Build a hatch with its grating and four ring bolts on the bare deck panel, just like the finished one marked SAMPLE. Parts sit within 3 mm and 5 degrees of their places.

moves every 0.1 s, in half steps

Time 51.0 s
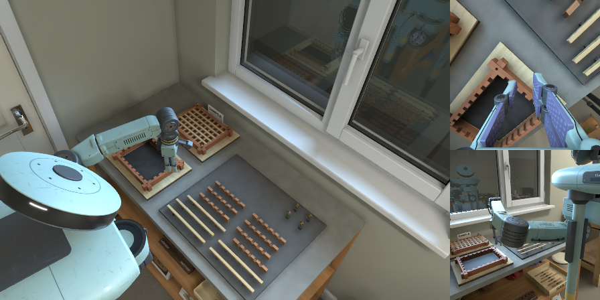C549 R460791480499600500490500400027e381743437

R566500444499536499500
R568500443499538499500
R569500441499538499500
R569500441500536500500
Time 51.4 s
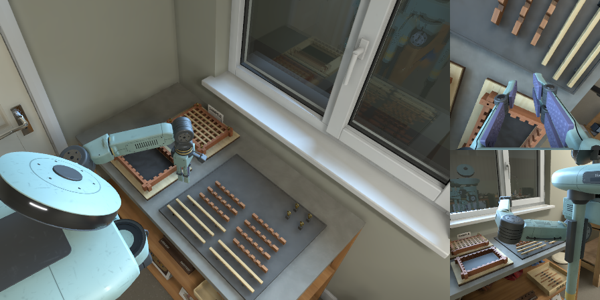C549 R474791468500600500464500407027e388743442

R568500443500536500500
R566502444499536499500
R566504444499536499500
R568508443499536499500
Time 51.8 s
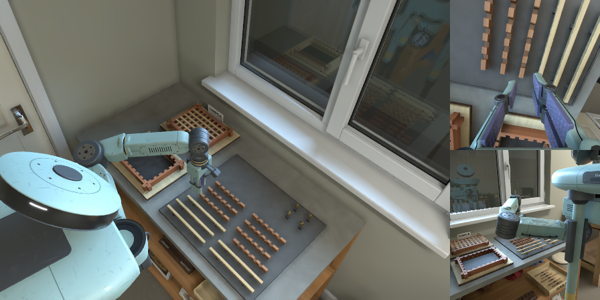C549 R489791456500600500441500420027e398742448

R568512443500534500500
R559522452500526500500
R550530459499518499500
R529528475499510499500
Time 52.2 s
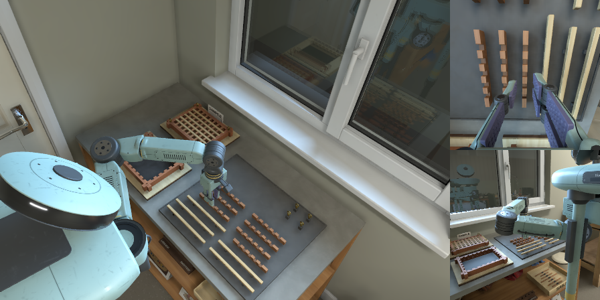C549 R500796446499600500428499431027e410744453

R510520490
R501510499
hold
hold
hold
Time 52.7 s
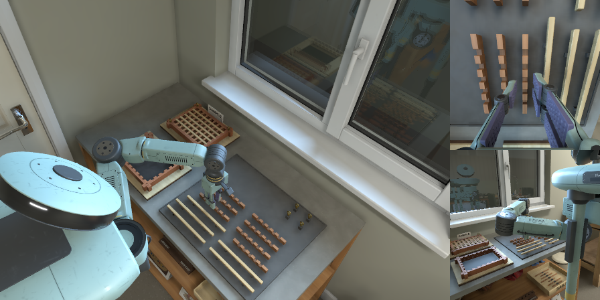C549 R501798445500600500427500431027e411745454

R500510500
R500520500
R500528500
R500530500
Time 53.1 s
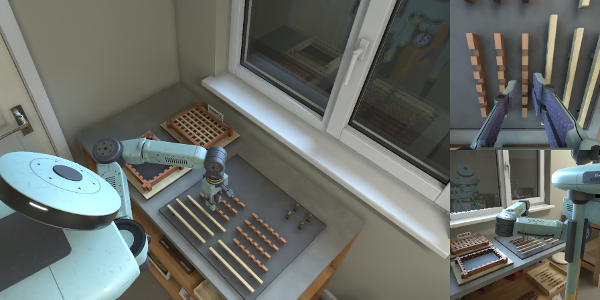C549 R501802445500600500427500431027e411747454

R500524500
R500518500
hold
hold
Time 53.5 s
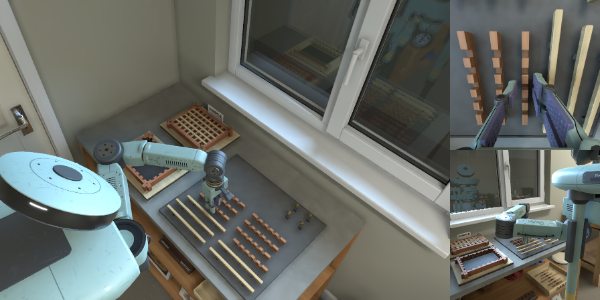C549 R501806445500600500427500431027e411748454

hold
R500500500500500500474
hold
hold
hold
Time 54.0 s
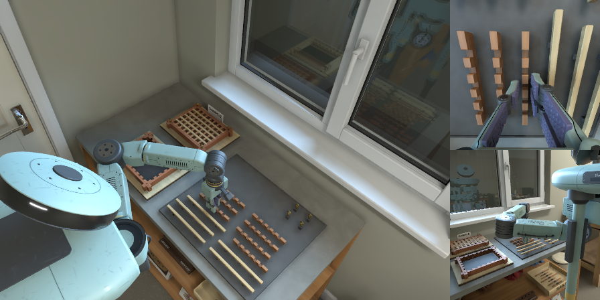C549 R501806445500600500427500431015e411748454

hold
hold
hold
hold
